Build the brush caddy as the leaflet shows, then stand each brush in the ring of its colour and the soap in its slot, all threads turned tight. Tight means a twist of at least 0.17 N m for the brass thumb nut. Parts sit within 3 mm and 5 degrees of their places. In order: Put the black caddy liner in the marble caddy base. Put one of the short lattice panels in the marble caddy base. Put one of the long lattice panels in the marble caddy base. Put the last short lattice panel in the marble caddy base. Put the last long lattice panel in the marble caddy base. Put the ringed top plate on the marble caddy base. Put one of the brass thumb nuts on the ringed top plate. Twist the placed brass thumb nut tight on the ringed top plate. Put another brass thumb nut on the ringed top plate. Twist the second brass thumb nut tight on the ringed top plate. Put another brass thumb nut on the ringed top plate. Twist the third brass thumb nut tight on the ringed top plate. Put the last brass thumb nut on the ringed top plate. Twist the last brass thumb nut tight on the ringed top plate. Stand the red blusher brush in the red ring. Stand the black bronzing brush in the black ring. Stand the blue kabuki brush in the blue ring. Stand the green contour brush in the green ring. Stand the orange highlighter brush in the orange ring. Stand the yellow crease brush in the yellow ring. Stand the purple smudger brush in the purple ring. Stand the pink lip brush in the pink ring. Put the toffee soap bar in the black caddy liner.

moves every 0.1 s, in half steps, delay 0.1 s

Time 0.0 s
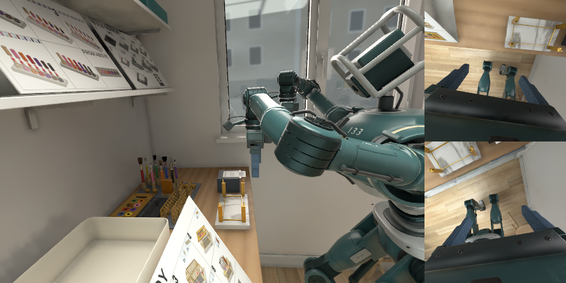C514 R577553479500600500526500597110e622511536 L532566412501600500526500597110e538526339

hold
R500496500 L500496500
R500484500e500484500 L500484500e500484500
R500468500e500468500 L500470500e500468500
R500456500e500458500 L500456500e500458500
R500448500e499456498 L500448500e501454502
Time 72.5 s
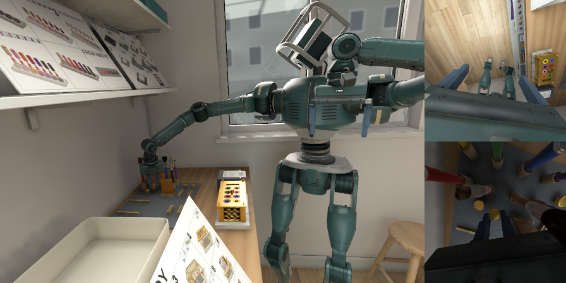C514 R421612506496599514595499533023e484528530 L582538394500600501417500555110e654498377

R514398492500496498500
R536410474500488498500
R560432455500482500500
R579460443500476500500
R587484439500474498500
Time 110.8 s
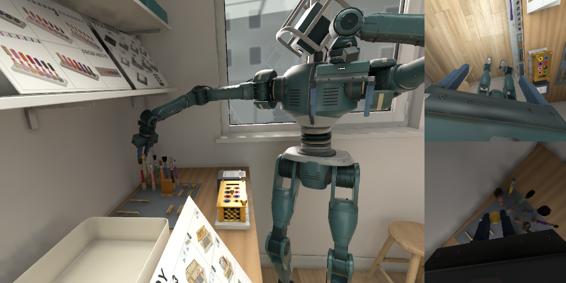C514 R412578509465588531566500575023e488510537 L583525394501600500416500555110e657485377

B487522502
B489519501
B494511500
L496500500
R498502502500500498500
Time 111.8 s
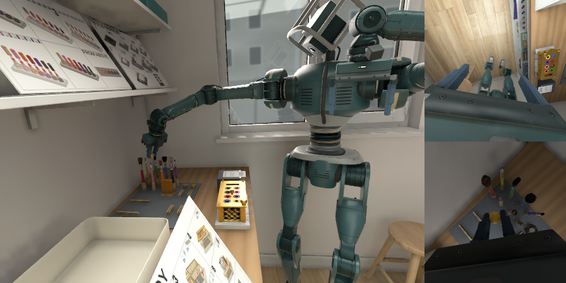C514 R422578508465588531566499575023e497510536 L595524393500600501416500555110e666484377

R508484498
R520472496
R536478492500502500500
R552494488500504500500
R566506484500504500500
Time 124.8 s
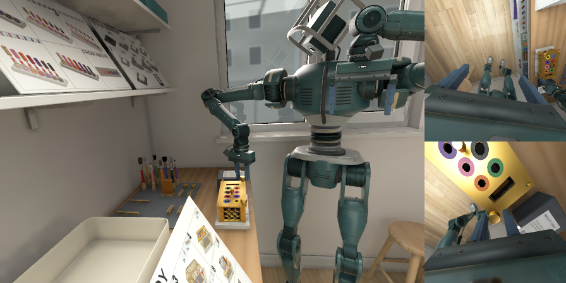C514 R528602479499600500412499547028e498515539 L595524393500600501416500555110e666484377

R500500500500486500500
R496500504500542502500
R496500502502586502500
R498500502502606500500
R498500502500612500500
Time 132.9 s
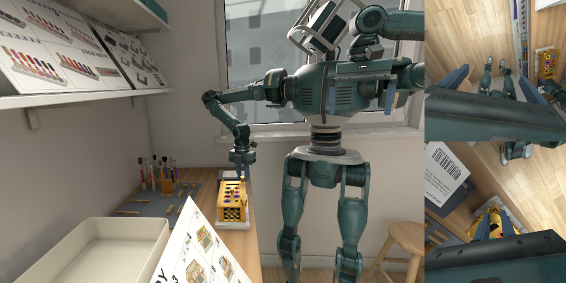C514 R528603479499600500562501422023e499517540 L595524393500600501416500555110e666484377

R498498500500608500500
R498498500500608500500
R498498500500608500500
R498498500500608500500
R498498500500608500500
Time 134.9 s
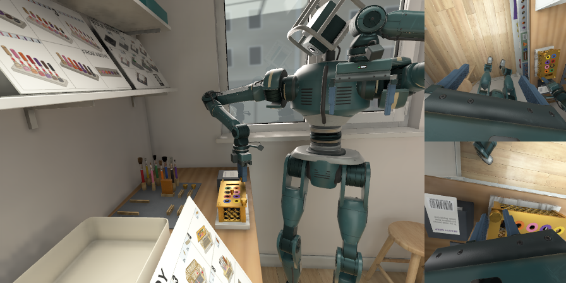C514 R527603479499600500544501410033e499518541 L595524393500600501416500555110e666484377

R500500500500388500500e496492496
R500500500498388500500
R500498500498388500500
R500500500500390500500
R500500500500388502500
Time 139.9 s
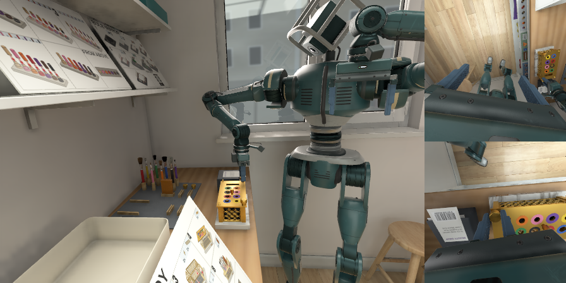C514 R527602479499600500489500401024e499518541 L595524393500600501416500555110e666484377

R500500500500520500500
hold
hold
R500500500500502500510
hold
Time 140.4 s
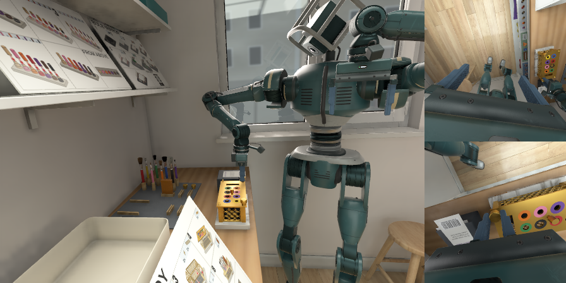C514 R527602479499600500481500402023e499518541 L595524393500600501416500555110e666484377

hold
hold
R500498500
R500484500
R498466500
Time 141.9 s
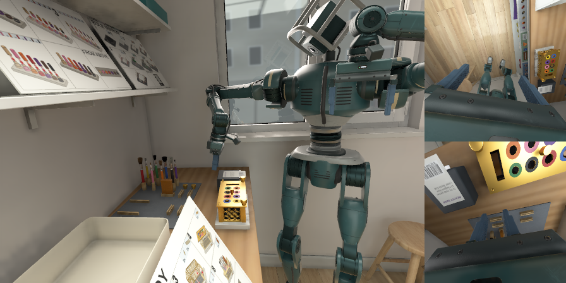C514 R492591487479598505480501402033e504510553 L595524393500600501416500555110e666484377

R412538546502500518500
R414538550504500520500
R418538556504500518500
R420538562502500518500
R424536568502500518500
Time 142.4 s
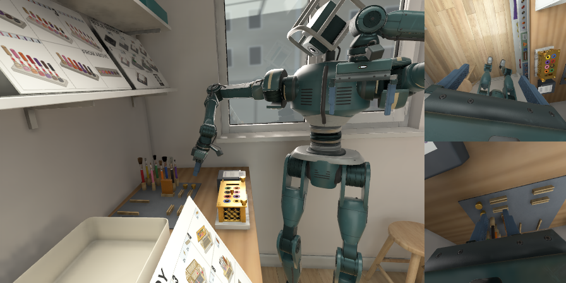C514 R470601502463593508480501402033e506508556 L595524393500600501416500555110e666484377

R432538568502500518500
R444548562502500514500
R456554552502500512500
R474550530
R490538514
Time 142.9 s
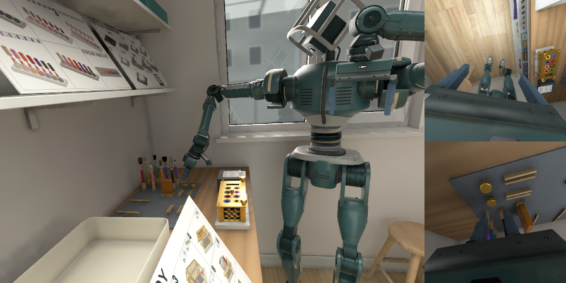C514 R456613516453588510481501402033e506510555 L595524393500600501416500555110e666485377

R498522504
hold
hold
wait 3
R502502500
hold
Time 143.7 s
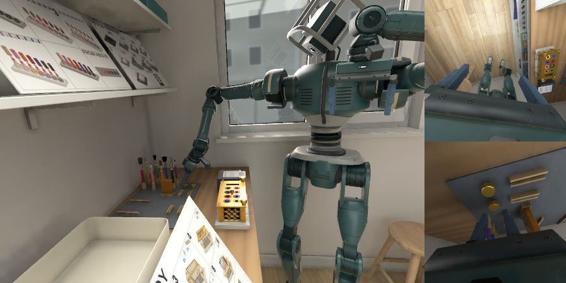C514 R456616517453588510481501402033e505511553 L595524393500600501416500555110e666484377

hold
hold
R500516500502500502500
R500534498
R500536498
R500528500
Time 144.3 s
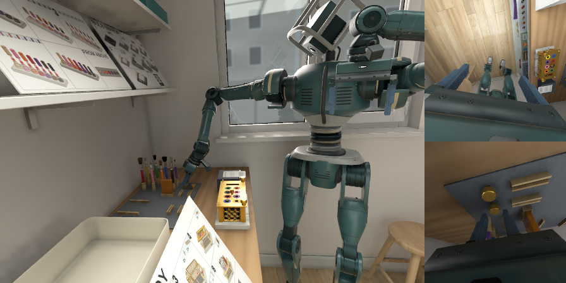C514 R456620517452587511481501402033e504515551 L595524393500600501416500555110e666484377

R500516502
hold
hold
R500498500500500500467
hold
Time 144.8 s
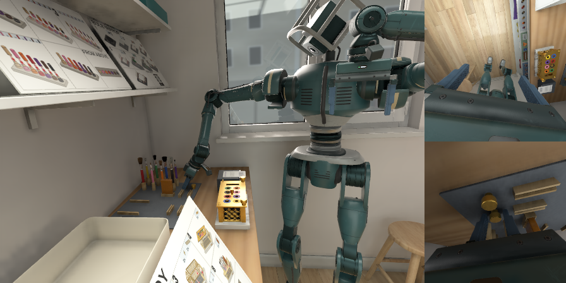C514 R456623517452587511481501402032e503516550 L595524393500600501416500555110e666484377

hold
hold
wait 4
R498500500
hold
R498498500
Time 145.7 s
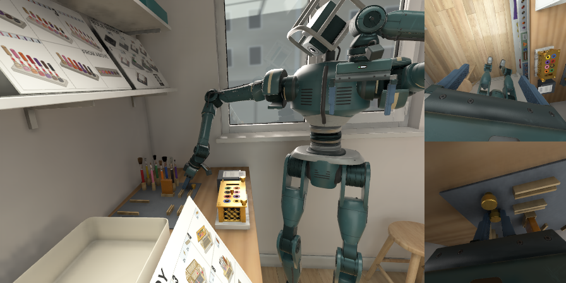C514 R456623517452587511481501402023e503516550 L595524393500600501416500555110e666484377

hold
hold
R500484500
R502464498
R508442486500494500500
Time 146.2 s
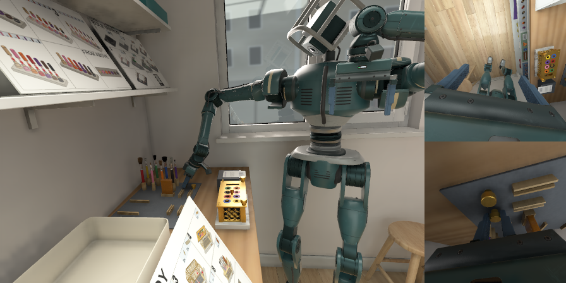C514 R456618516452587510481501402023e504514551 L595524393500600501416500555110e666484377

R516430472500488500500
R528434444500478500500
R540448420500470500500
R545460404500464500500
R547466404500464500500
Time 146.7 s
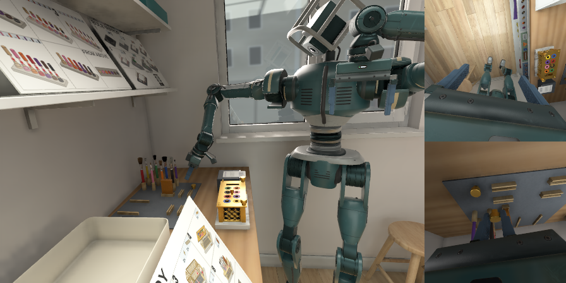C514 R464604500451587500502502400023e506509555 L595524393500600501416500555110e666484377

R549466402500464500500
R549466400500462498500
R549466402500462498500
R551468402500462500500
R551466402498462500500
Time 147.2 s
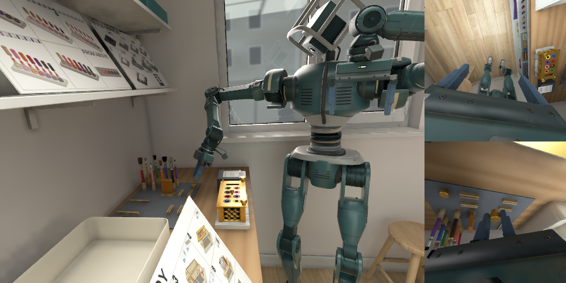C514 R477596474454588485536502407023e502514548 L595524393500600501416500555110e666484377

R549466404498464500500
R549466404500464500500e482520450
R551468402500462500500e482520440
R551474404500462500500e484520436
R551486406500464500500e486522430
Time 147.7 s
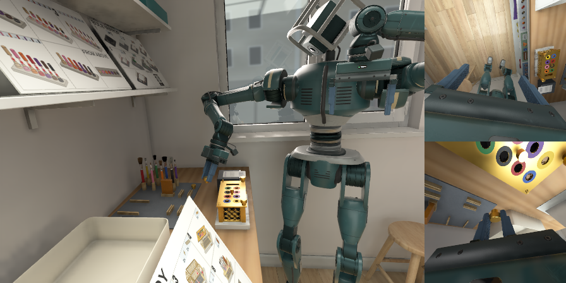C514 R492587445464588469567502426023e498519534 L595524393500600500416500555110e666484377

R546514416498468500500e490524432
R538544430498474498500
R522552458500484498500
R510544484500492500500
R504524498
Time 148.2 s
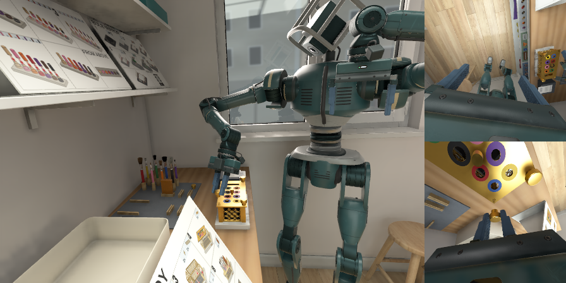C514 R498597433470588464579501438023e496526521 L595524393500600501416500555110e666485377

hold
R500500500
hold
R500502500
R500510500
R500518500
R500520500
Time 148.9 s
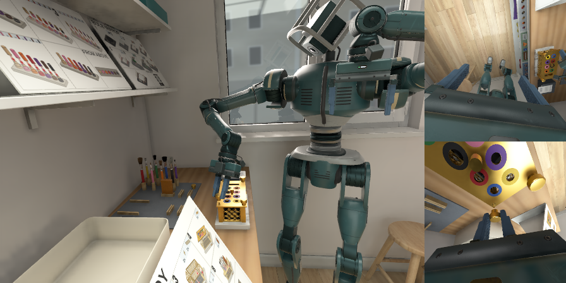C514 R498599433470588463579501438023e497527520 L595524393500600501416500555110e666485377

R500518500
R500512502
hold
hold
hold
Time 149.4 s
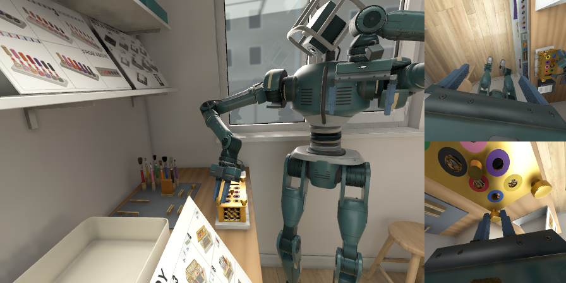C514 R498602433470588463579501438023e497529520 L595524393500600501416500555110e666485377

R500502500500500500510
hold
hold
hold
R500500500504500496500
R500500500512500490500
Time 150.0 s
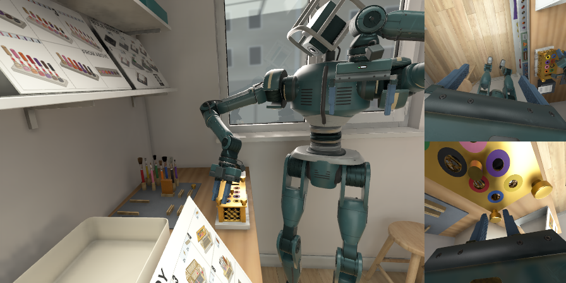C514 R498602433470588464579501438033e497529520 L595524393500600501416500555110e666485377

R500500500520500486500
R500500500526500482500
R500500500530500478500
R500500500530500476500
R502502502530500478500
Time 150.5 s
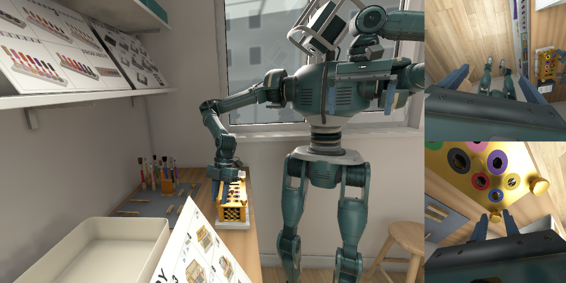C514 R498603433486598484579501439033e496528511 L595524393500600500416500555110e666485377

R502502502528500480500
R502500500522478486500
R500500500510438494500
R500500502504408500500
R498500502500398500500e498490496
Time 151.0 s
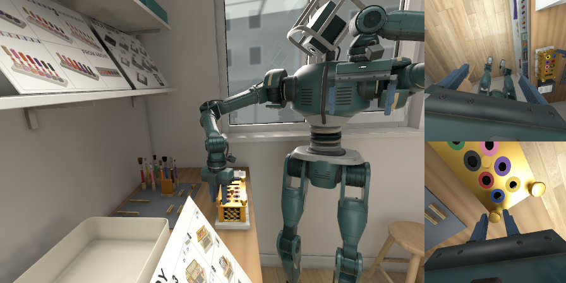C514 R499603433499600501593501464033e497528504 L595524393500600501416500555110e666485377

R500500500500396500500
R498500500500398500500
R500500500500398500500
R500500500500396500500
R500500500500396500500
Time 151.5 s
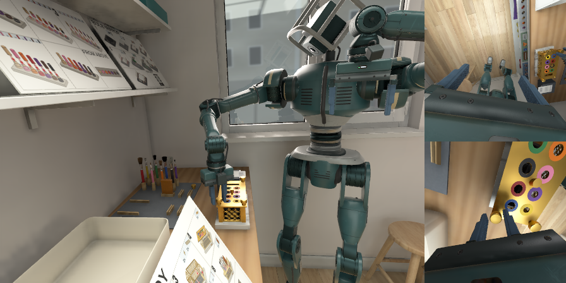C514 R499603434499600501584500554033e497526503 L595524393500600501416500555110e666484377

R500500500500398500500
R500500500500398500500e498488496
R500500500500396500500
R498498500500396500500
R500500502502398500500
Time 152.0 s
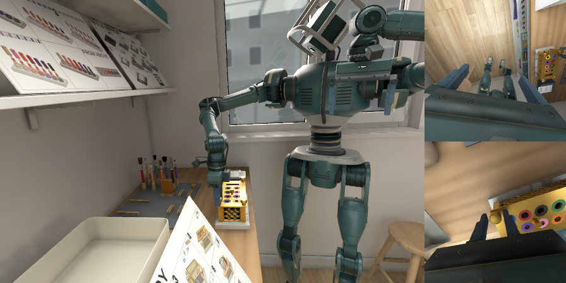C514 R499603433499600500505500600033e496524503 L595524393500600501416500555110e666484377

R500500500502398500500
R500500500500398500500
R500500500500420500467
R500500500
R500500500500516500500
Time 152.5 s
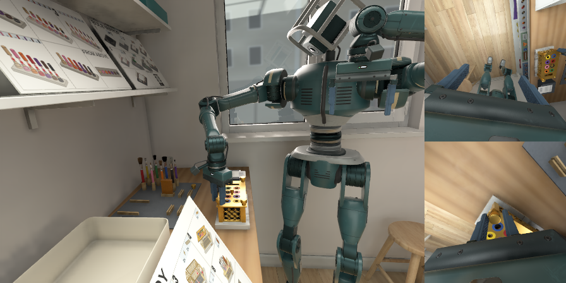C514 R499603433499600501431499572024e496523502 L595524393500600501416500555110e666484377

R498500500500566500500
R498500500500596500500
R498500500500606500500e500500500
R500500500500606500500
R500500500500608500500
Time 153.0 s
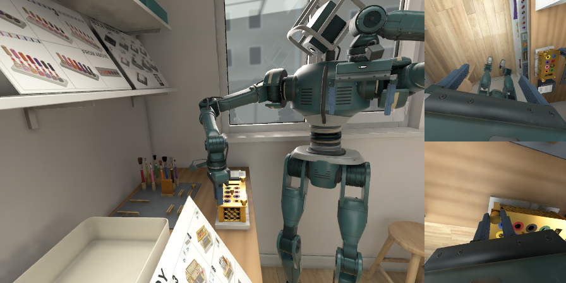C514 R499603434499600501503499600023e496524503 L595524393500600501416500555110e666484377

R500500500498608500500
R500500498498606502500
R500500498500606500500
R500500498498608500500
R500500498498608502500
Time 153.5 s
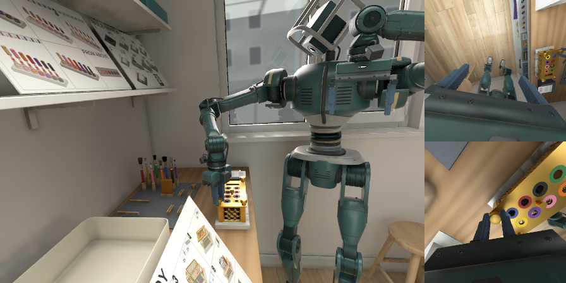C514 R499603434499600501579500561023e497526504 L595524394500600501416500555110e666484377

R500500498500608500500e500502500
R498500498498608500500
R498500496498608502500
R498500496500608502500
R498500496500606502500
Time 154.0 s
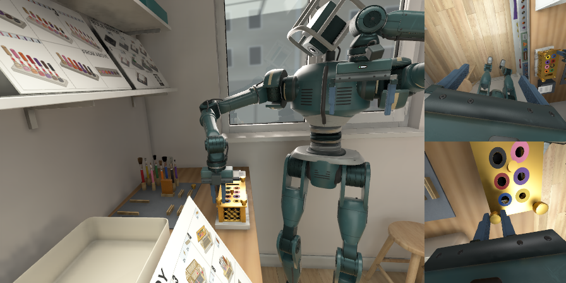C514 R499603434500600501595501467023e497528504 L595524394500600501416500555110e666485377

R498500496500606502500
R498500498498608502500
R498500498500610502500
R498500498500608502500e500500498
R498500498500606502500
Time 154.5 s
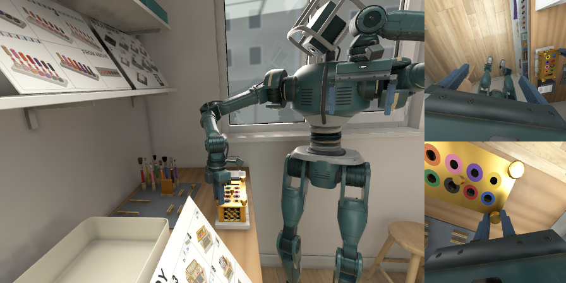C514 R499603434500600501526501403023e497529504 L595524393500600501416500555110e666485377

R498500498500608502500
R498500498500608500500
R498500498500608500500
R498500498500608500500
R498500500500608500500
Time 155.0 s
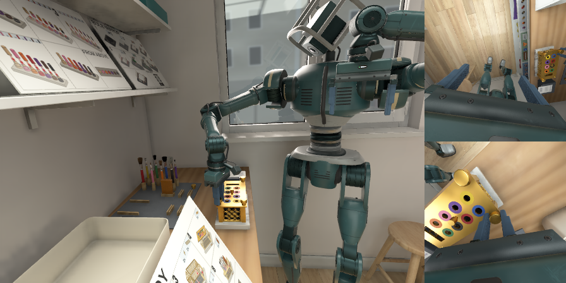C514 R499603434499600501434500425023e498532505 L595524393500600501416500555110e666485377

R498500500500584500500
R500500500500542500500
hold
hold
hold
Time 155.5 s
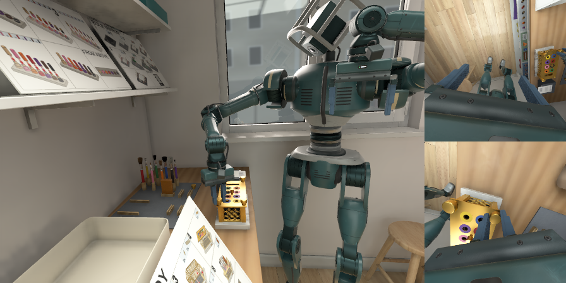C514 R499603434499600501406500465023e498533505 L595524393500600501416500555110e666485377

R498498500500498500510
R498498502500488500500
R498498502500452500500
R500500502500416500500
R500500500500398500500e496486496
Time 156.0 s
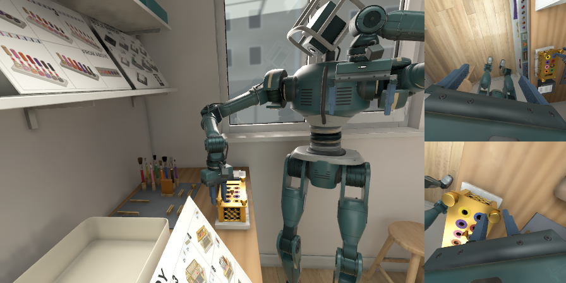C514 R499603434499600501429500429033e498532505 L595524393500600501416500555110e666485377

R500500500500394500500
R500500500500392500500
R500500500500392500500
R500500500500392500500
R500500500500394500500
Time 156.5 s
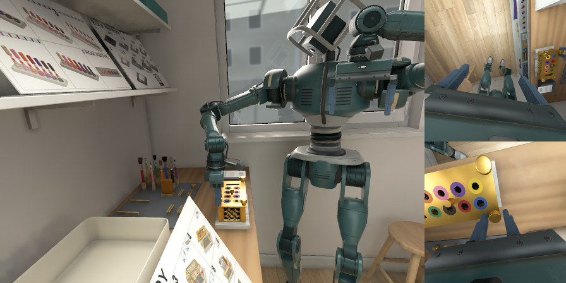C514 R499603434499600501510501401033e497529505 L595524393500600501416500555110e666485377

R500500500500392500500
R498500500500394500500
R498500500500392500500e498488498
R500500500500394500500
R500500500500394500500
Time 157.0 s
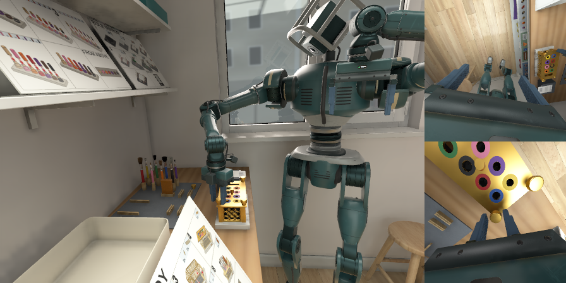C514 R499603434499600501588501453033e497527504 L595524393500600501416500555110e666484377

R500500500500392500500
R500498500500392500500
R500500500500392500500
R500500500500392500500
R500500500500392500500e498490496
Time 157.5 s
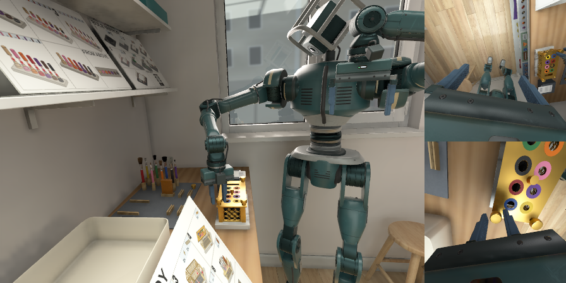C514 R499603434499600501588500548033e497526504 L595524393500600501416500555110e666484377

R500500500500394500500
R498500500500394500500
R500500502502394500500
R500500500502392500500
R500500500500392500500
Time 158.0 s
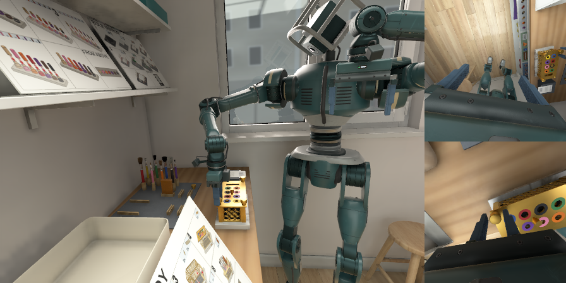C514 R499603434499600501509499600033e496524503 L595524393500600501416500555110e666484377

R498500500500392500500
R500500500500392500500e498488496
R500500500502400500467
R500498500502438500500
R500500500500488500500
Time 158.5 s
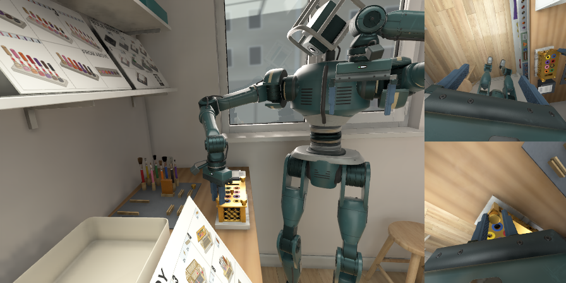C514 R499603433499600501430499572024e496522502 L595524393500600501416500555110e666484377

R498500504500544500500
R498500504500586500500
R498500502500604500500
R498500502500610500500
R500500502500610500500
